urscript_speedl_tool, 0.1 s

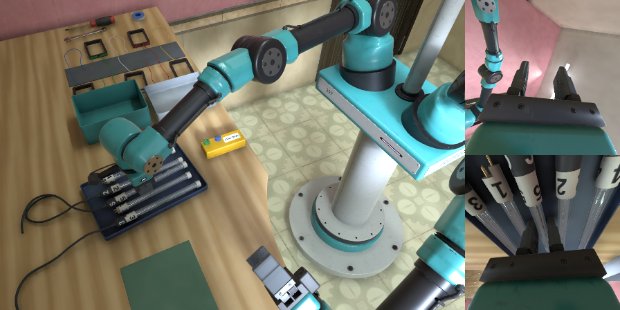R -240 792 562, 4 100 3, -56 0 83, 19. L 48 580 255, -65 -54 54, 13 -77 -62, 46. Camera 811, 0 76 65, 100 0 0

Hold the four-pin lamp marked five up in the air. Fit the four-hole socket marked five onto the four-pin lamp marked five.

speedl(in_tool([-0.007, -0.005, -0.030, 0.00, 0.00, 0.00]), a=5) # right
rq_move(203) # right
speedl(in_tool([0.000, 0.000, 0.000, 0.00, 0.00, 0.00]), a=5) # left
rq_move(131) # left
